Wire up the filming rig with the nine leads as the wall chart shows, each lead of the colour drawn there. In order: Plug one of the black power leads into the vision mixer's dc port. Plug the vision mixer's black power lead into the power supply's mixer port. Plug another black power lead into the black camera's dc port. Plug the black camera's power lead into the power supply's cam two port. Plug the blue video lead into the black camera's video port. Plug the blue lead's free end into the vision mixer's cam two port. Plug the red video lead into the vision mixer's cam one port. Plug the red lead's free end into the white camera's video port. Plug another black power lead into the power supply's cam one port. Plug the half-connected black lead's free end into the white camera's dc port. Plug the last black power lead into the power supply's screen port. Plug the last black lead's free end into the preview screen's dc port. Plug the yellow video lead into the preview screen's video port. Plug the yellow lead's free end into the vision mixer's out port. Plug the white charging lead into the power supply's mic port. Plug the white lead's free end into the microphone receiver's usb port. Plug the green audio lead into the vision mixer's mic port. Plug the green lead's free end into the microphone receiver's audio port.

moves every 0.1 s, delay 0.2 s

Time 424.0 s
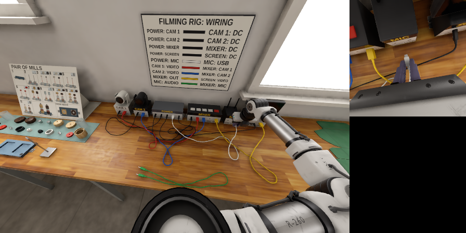C544 R595639372504594534599500488012e590577262

hold
R499500500
hold
hold
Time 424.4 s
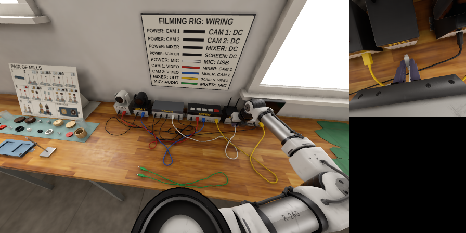C544 R596642374504594535599500488012e590578264

R506502502
R511503505500501501500
R511503508
R507501509
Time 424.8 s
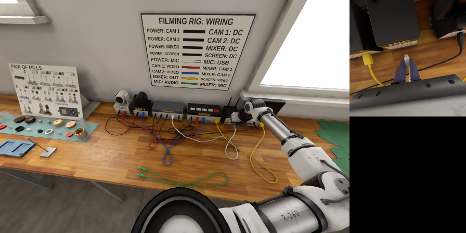C544 R596642374504594535599500488012e590578264

R504500510
R503500509
R501500506
hold
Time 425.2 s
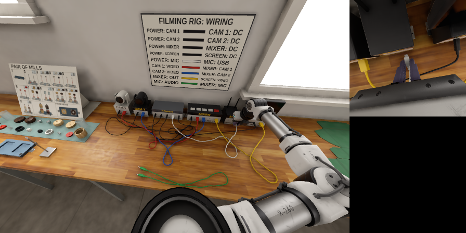C544 R599643377504594534599501487012e589580268

hold
hold
hold
R501500503
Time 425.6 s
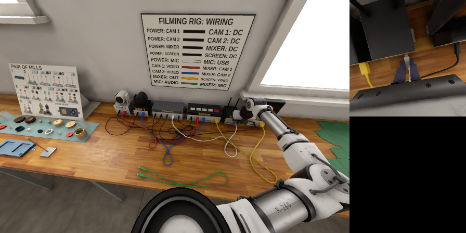C544 R600643379504594534599501487012e588580269

R502500506
R502501508
R501500509
R501500511
R501500512
